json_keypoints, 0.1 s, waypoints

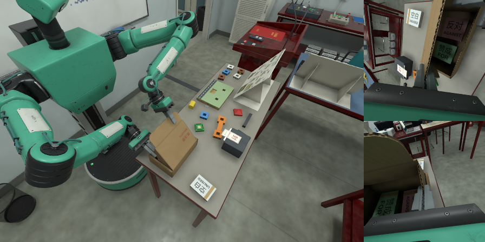R 556 -37 111, 93 -3 -38, -5 -100 -3, 2. L 551 118 205, 65 -1 -76, -76 1 -65, 2. Base. Camera 847 -276 826, -33 53 -78, 83 56 3
{"right": {"points": [444.6, -33.2, 156.2, 556.2, -26.2, 111.4, 555.1, -48.6, 110.7]}, "left": {"points": [472.6, 119.0, 295.6, 542.5, 118.2, 197.4, 559.3, 118.0, 211.9]}, "base": [0.0, 0.0, 0.000]}

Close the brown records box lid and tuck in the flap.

{"right": {"points": [445.1, -33.4, 155.8, 556.4, -25.7, 110.0, 555.2, -49.2, 109.3]}, "left": {"points": [469.8, 118.4, 293.6, 542.5, 118.0, 197.4, 559.9, 117.9, 213.4]}, "base": [0.0, -0.3, 0.001]}
